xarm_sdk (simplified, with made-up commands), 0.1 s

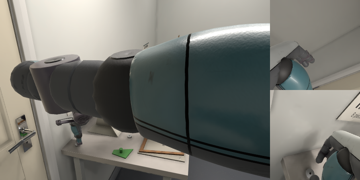R 888 -474 33, 0 0 -100, 20 -98 0, 19, tips 24 31 133, 25 86 135, 8 54 93. L 839 366 588, 89 -45 -9, -43 -88 19, 119, tips 21 14 152, 30 -130 154, 6 -130 154. Base. Camera 779 416 636, -20 -91 -36, -98 22 -1
right.set_servo_cartesian([888.3, -473.6, 33.3, -179.9, -0.1, 11.7])
right.set_gripper_position(133)
right.move_thumb(24.2, 31.1, 133.3)
right.move_index(25.5, 85.9, 135.2)
right.move_middle(8.2, 54.4, 92.9)
left.set_servo_cartesian([838.7, 365.8, 587.9, 114.6, -77.7, 38.9])
left.set_gripper_position(850)
left.move_thumb(21.4, 13.5, 151.9)
left.move_index(29.9, -129.6, 153.6)
left.move_middle(5.8, -130.1, 154.5)
base.move(0.0, 0.0, 0.0)

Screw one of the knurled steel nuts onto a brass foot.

right.set_servo_cartesian([889.3, -473.0, 22.1, -180.1, -0.1, 11.7])
right.set_gripper_position(131)
right.move_thumb(24.5, 31.5, 132.8)
right.move_index(25.4, 85.8, 135.4)
right.move_middle(8.7, 54.4, 93.0)
left.set_servo_cartesian([839.0, 365.9, 587.7, 114.6, -77.7, 38.9])
left.move_thumb(21.3, 13.5, 151.9)
left.move_index(29.9, -129.5, 153.6)
left.move_middle(5.8, -130.0, 154.5)
base.move(0.0, -0.1, 0.0)
